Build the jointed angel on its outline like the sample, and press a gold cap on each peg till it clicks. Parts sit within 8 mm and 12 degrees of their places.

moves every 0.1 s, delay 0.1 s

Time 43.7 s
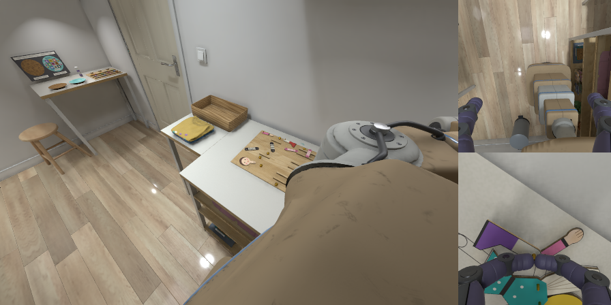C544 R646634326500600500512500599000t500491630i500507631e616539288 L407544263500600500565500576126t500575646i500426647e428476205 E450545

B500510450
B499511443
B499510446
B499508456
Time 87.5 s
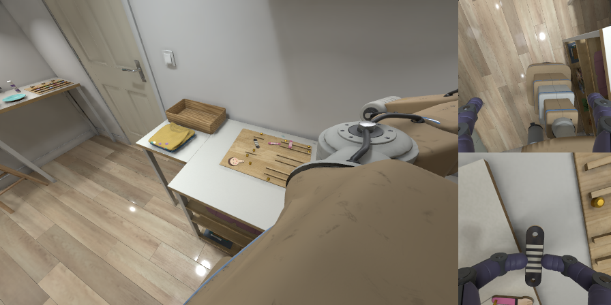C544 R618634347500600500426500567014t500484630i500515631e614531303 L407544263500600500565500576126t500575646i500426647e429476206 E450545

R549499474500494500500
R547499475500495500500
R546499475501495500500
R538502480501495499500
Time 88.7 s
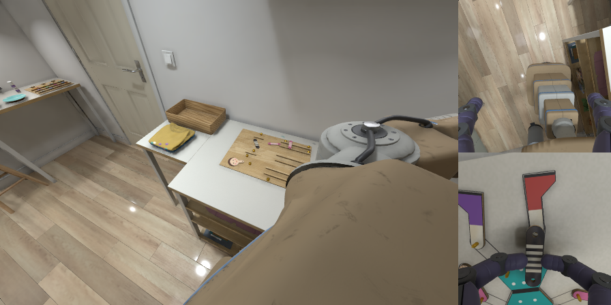C544 R646637332500600500418500557014t500484630i500515631e615534298 L407544263500600500565500576126t500575646i500426647e429476206 E450545

R498503501
R499504500
R500504499
R500504499
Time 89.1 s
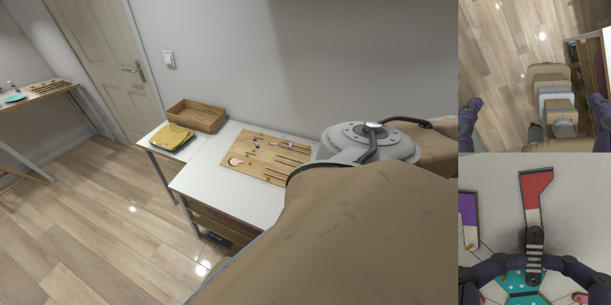C544 R646639333500600500419500558014t500484630i500515631e615536299 L407544263500600500565500576126t500575646i500426647e429476206 E450545

R499504498
R499504498
R500503499
R500501499
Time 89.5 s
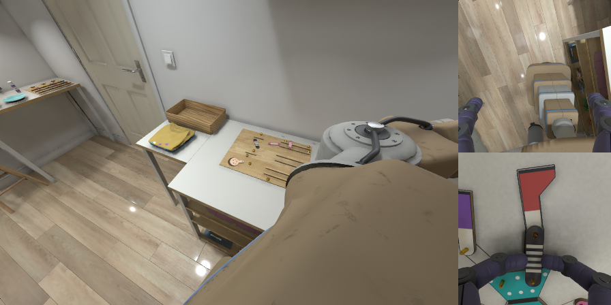C544 R646641333500600500418500558014t500484630i500515631e615537300 L407544263500600500565500576126t500575646i500426647e429476206 E450545

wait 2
Rt500505497i500491496
R500498499t500501500i500499500
Rt500498500i500502500
Rt500496500i500504500
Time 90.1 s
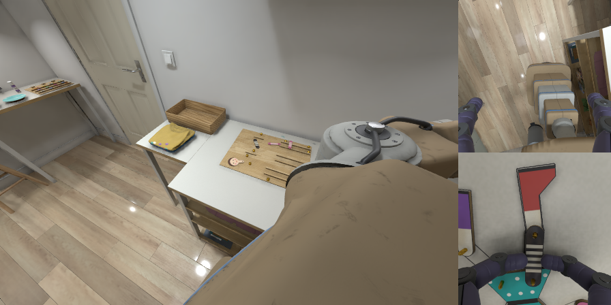C544 R646641333500600500419500558014t500484630i500515631e615537300 L407544263500600500565500576126t500575646i500426647e429476206 E450545

Rt500494500i500506500
Rt500497500
hold
hold
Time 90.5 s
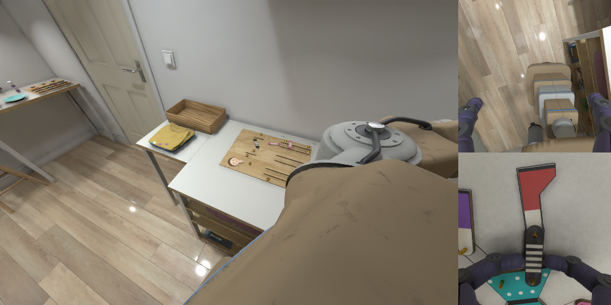C544 R646641333500600500419500558024t500479630i500520631e615537300 L407544263500600500565500576126t500575646i500426647e429476206 E450545

hold
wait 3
R499492499
R498486500
R489482506500499500500
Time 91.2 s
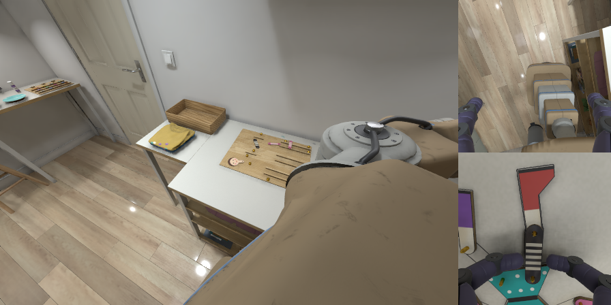C544 R646639333500600500419500558025t500479630i500520631e615535299 L407544263500600500565500576126t500575646i500426647e428476206 E450545

R477482515500497501500
R465488524500495501500
R457495530500494500500
R455498532500493500500
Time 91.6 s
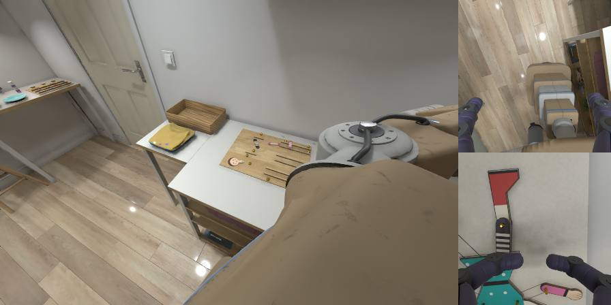C544 R632634343500600500415500553025t500479630i500520631e614531302 L407544263500600500565500576126t500575646i500426647e429476206 E450545

R454498532500492500500
R454498531500491501500
R455499531501491501500
R455499531501491500500e488509529
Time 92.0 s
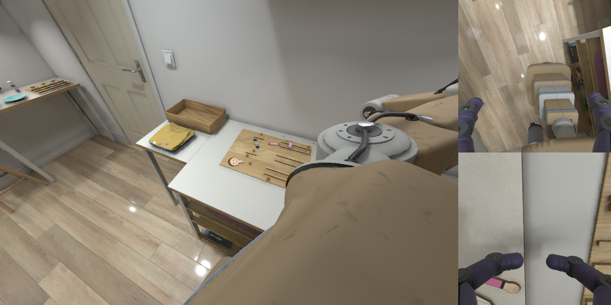C544 R613634357500600500409500541025t500479630i500521631e611531313 L407544263500600500565500576126t500575646i500426647e429476206 E450545

R454498532500490500500e485510532
R454498532500489501500e482511533
R455498531500489501500
R454498532500489500500
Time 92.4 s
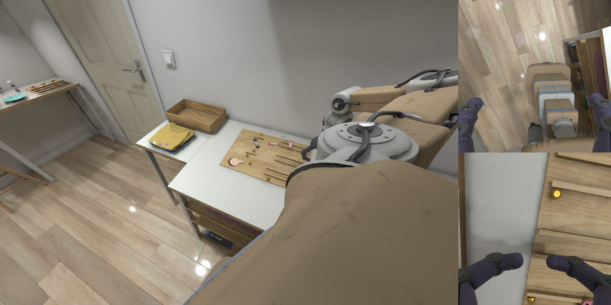C544 R593634372499600500404500527025t500479630i500521631e604535327 L407544263500600500565500576126t500575646i500426647e429476205 E450545

R455499531500490500500
R455499530501490500500
R456498531501490500500
R456498531500490500500
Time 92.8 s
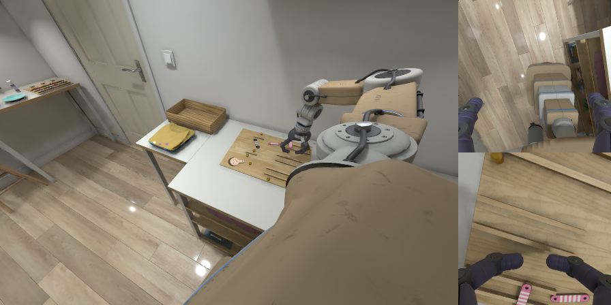C544 R574634386500600500401500511025t500479630i500521631e591540341 L407544263500600500565500576126t500575646i500426647e429476205 E450545

R455498531500491500500
R455498531501491500500
R457499530501492500500e442508525
R459500527501493500500e436506522
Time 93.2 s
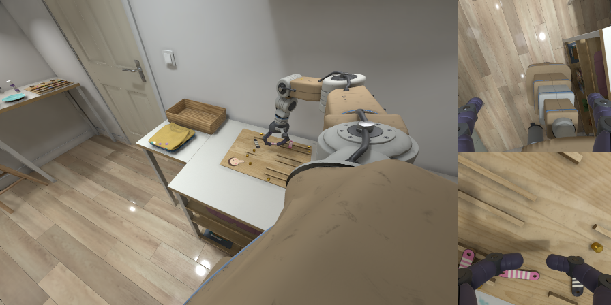C544 R555635400499600499400499498025t500479630i500521631e569546353 L407544262500600500565500576126t500575646i500426647e429476205 E450545

R464500524501494500500e428508515
R472503518500496499500e424513507
R478503517502496500500e439517500
R487501512503496500500
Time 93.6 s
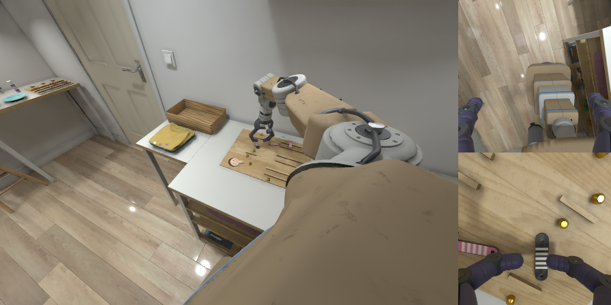C544 R542636410499600499401499490025t500479630i500521631e541550357 L407544262500600500565500576126t500575646i500426647e429476205 E450545

R496501501
hold
hold
R501498497
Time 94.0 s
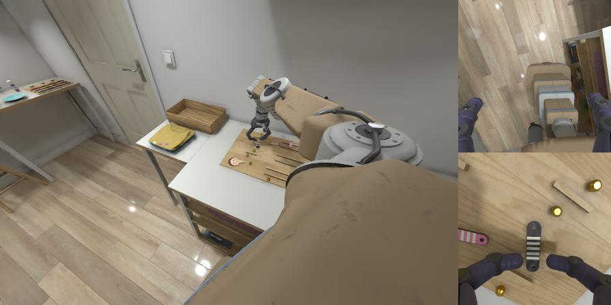C544 R540637411499600500401499488025t500479630i500521631e539552356 L407544262500600500565500576126t500575646i500426647e429476205 E450545

hold
hold
R501502496
R502506495500500499500
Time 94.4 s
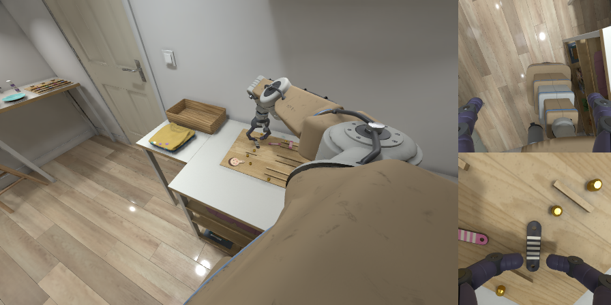C544 R541638411500600500401500488025t500479630i500521631e539552356 L407544262500600500565500576126t500575646i500426647e429476205 E450545

R502510495
R501512496
R500511497
R500508497
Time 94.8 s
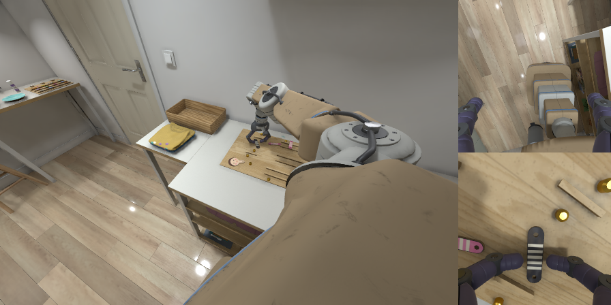C544 R541643410501600499401500488025t500479630i500521631e538556355 L407544262500600500565500576126t500575646i500426647e429476205 E450545

R500504497
hold
hold
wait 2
Rt500507500i500494500
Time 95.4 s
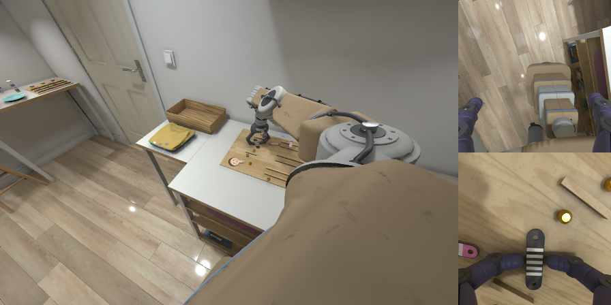C544 R541645410500600500401500488025t500479630i500521631e538557355 L407544262500600500565500576126t500575646i500426647e429476205 E450545

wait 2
Rt500500499i500497498
Rt500501498i500494497
Rt500502498
R500497497t500503498
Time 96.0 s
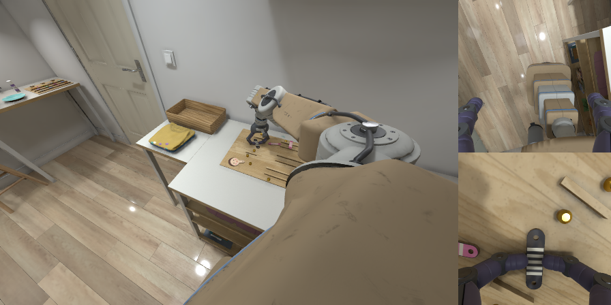C544 R541645411500600500401500488014t500484630i500515630e538557355 L407544262500600500565500576126t500575646i500426647e429476205 E450545

R501496497t500504498i500494497
R500496497t500505498i500493497
R500496497t500505497i500492496
Rt500506497i500491496
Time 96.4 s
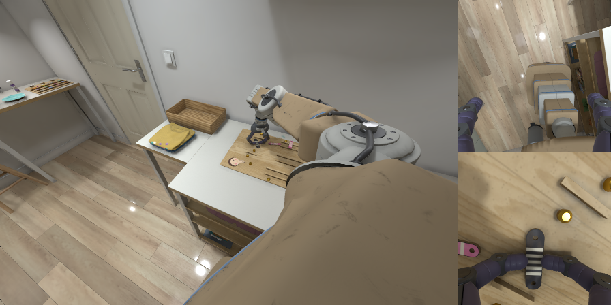C544 R541644411500600500401500488014t500484630i500515631e538556355 L407544262500600500565500576126t500575646i500426647e429476205 E450545

Ri500490495
Rt500507496i500489495
Rt500508496i500489494
Ri500488494
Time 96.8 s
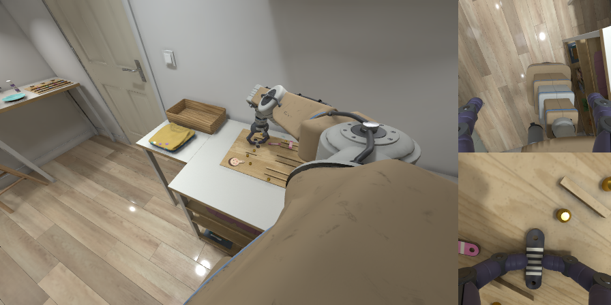C544 R541644411500600500401500488014t500485630i500515631e538556355 L407544262500600500565500576126t500575646i500426647e429476205 E450545

Rt500509495i500487493
Ri500486493
R501493496t500510494i500485492
R500487496i500484491
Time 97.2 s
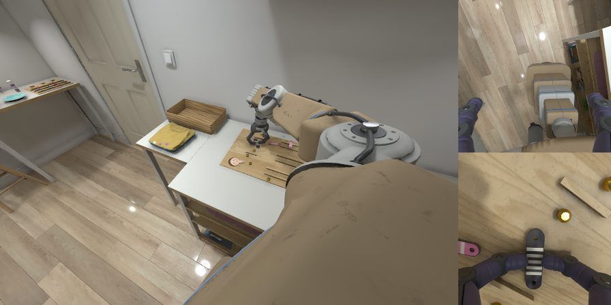C544 R541644411500600500401500488014t500485630i500515631e538556355 L407544262500600500565500576126t500575646i500426647e429476205 E450545

R505481494t500511493
R512478488500501500500t500512493i500483490e527479505
R521479479499500500500e557475502
R531484473
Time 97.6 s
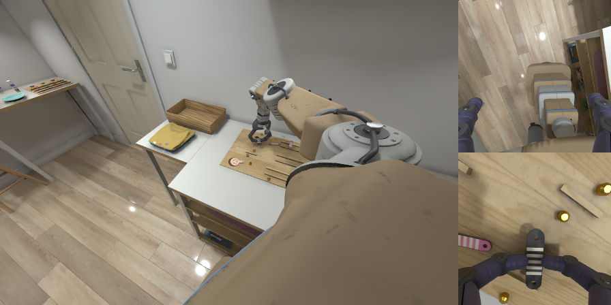C544 R544637408500600500401500489014t500485630i500515631e553547356 L407544262500600500565500576126t500575646i500426647e430476205 E450545

R537491470t500511493
R540496467500500501500i500484491
R540498466
R542498465t500510494
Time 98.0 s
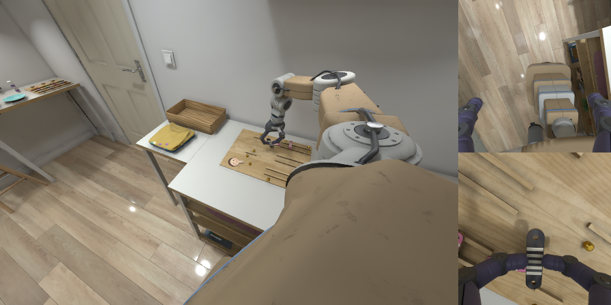C544 R560634396500600500401500489014t500485630i500515631e580543348 L407544262500600500565500576126t500575646i500426647e429476205 E450545

R543498465
R543498466500499500500i500485492
R543499467
R542499468e527491472
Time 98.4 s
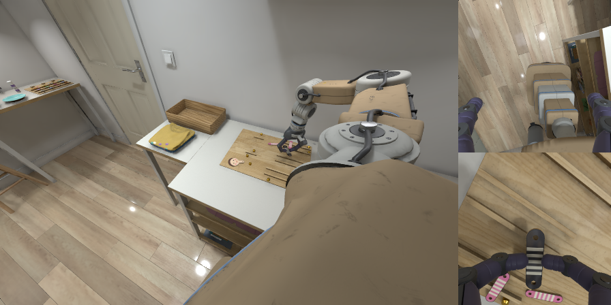C544 R579634382500600501401500488014t500485630i500515631e597538335 L407544263500600500565500576126t500575646i500426647e429476205 E450545

R542498467e526493469
R543498466
R543498467
R543498468
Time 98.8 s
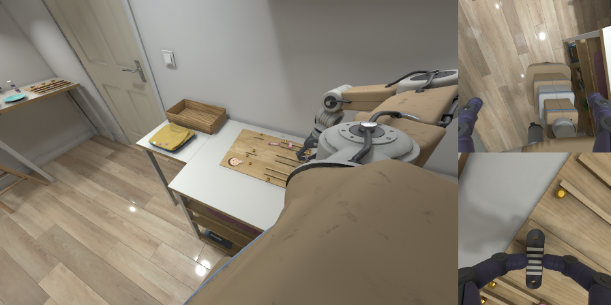C544 R597634368500600501401500488014t500485630i500515631e607534321 L407544263500600500565500576126t500575646i500426647e429476205 E450545

R543498467
R542498467e512494472
R542499468e510496474
R543499468e508497477
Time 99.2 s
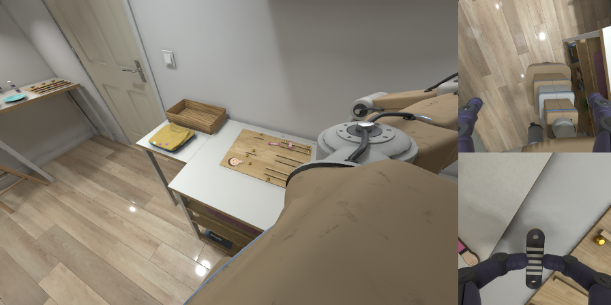C544 R613634356500600500401500488014t500485630i500515631e611531311 L407544263500600500565500576126t500575646i500426647e429476206 E450545

R543498467e506497480
R540498469500499500500e504497484
R536498472e503500487
R528498478
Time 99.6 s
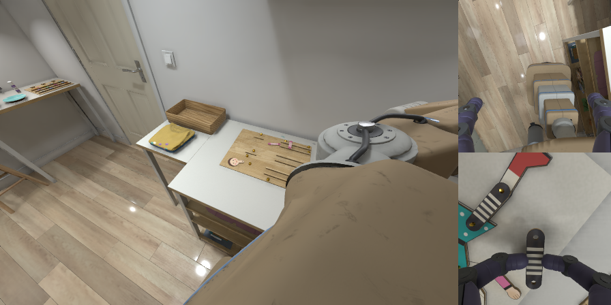C544 R633634341500600500401500487014t500485630i500515631e614530300 L407544263500600500565500576126t500575646i500426647e428476206 E450545

R520499484
R509499492
hold
R500498499
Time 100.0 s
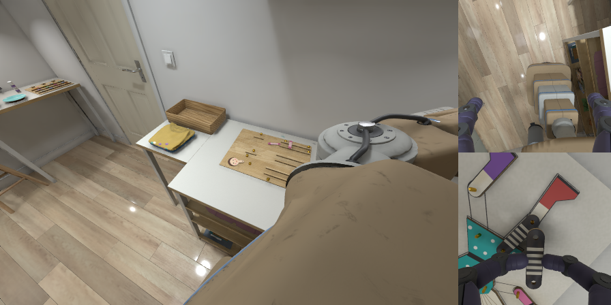C544 R640634336500600500401500487014t500485630i500515631e615530298 L407544263500600500565500576126t500575646i500426647e429476206 E450545

hold
B498499500
B488497500
B473493501
B461489501
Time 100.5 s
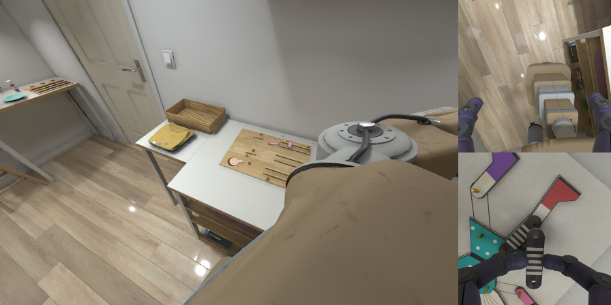C544 R641633335500600500401500487014t500485630i500515631e618530297 L407544263501600499565500576126t500575646i500426647e432476204 E450545

B455487501
B459489501
B470492501
B487496500
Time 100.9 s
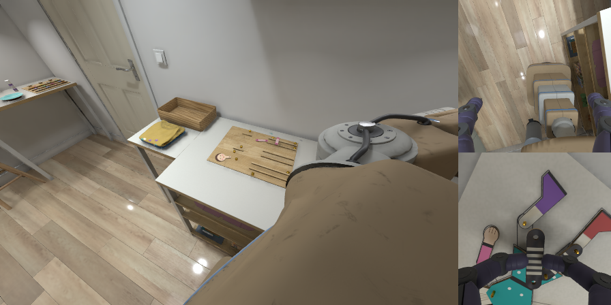C544 R639634336499600500401499487014t500485630i500515631e614530299 L406543263499600500565500576126t500575646i500426647e428476206 E450545

hold
hold
hold
hold
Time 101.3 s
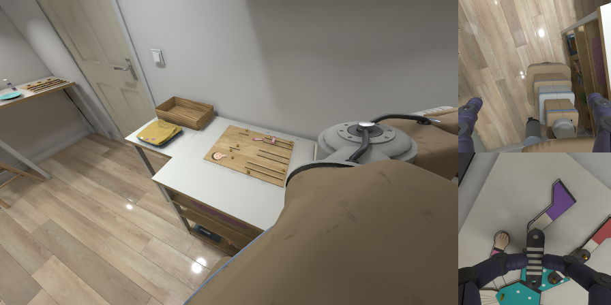C544 R640633336500600500401500487014t500485630i500515631e615530298 L406544263500600500565500576126t500575646i500426647e429476205 E450545

hold
hold
hold
hold
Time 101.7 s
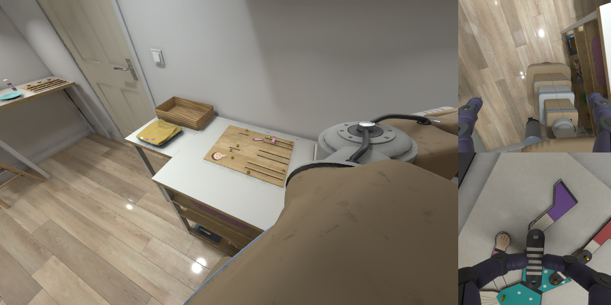C544 R640634336500600500401500487014t500485630i500515631e615530299 L407544263500600500565500576126t500575646i500426647e428476206 E450545

R500501499
R500503499
R499504499
R499504499
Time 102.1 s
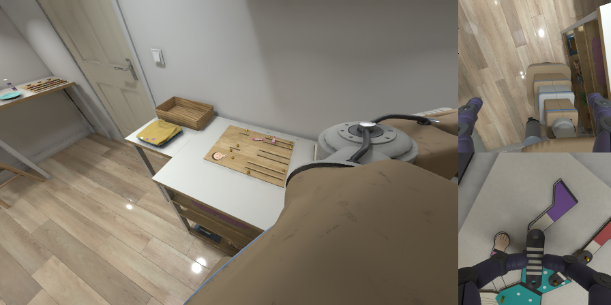C544 R640635336500600500401500487014t500485630i500515631e615531299 L407544263500600500565500576126t500575646i500426647e429476206 E450545

R499505499
R499505499
R499504499
R500504499
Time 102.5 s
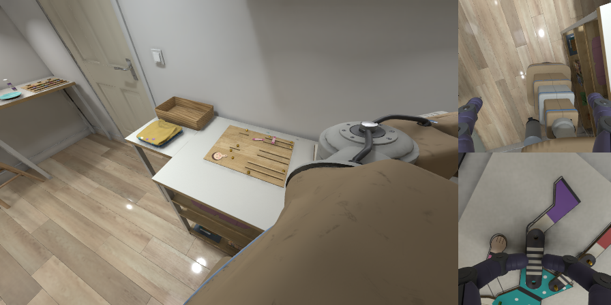C544 R639638336500600500401500487014t500485630i500515631e615533299 L407544263500600500565500576126t500575646i500426647e429476206 E450545

R500504499
R500504499
R500504499
R500504499
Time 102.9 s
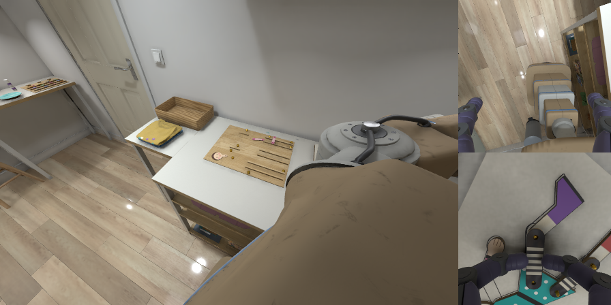C544 R640640336500600500401500487014t500485630i500515631e615534300 L407544263500600500565500576126t500575646i500426647e429476206 E450545

hold
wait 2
Rt500506497i500492496
Rt500501500i500499500
Rt500498500i500502500
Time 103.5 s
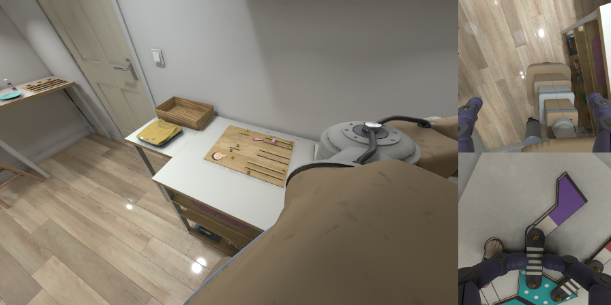C544 R640641336500600500401500487014t500485631i500515631e615535300 L407544263500600500565500576126t500575646i500426647e429476206 E450545

Rt500496500i500504500
Rt500494500i500506500
Ri500504500
hold
